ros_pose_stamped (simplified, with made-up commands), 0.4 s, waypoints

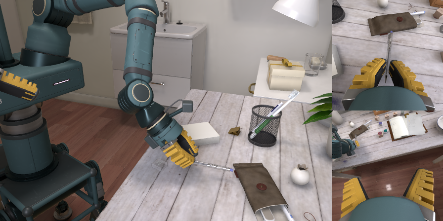R 497 -206 216, 66 21 -72, 26 -96 -4, 87. L 707 91 44, 65 26 -72, 34 -94 -4, 7. Camera 1023 -401 455, -56 70 -44, 78 62 1
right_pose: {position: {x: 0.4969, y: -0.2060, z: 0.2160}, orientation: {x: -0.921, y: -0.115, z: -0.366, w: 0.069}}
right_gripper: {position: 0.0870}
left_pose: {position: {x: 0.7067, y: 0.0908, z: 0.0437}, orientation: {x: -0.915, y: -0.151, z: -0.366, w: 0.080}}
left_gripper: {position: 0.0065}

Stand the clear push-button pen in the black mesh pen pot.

right_pose: {position: {x: 0.4969, y: -0.2062, z: 0.2157}, orientation: {x: -0.921, y: -0.115, z: -0.366, w: 0.068}}
left_pose: {position: {x: 0.7118, y: 0.1169, z: 0.1042}, orientation: {x: -0.928, y: 0.077, z: -0.333, w: 0.148}}
left_gripper: {position: 0.0055}
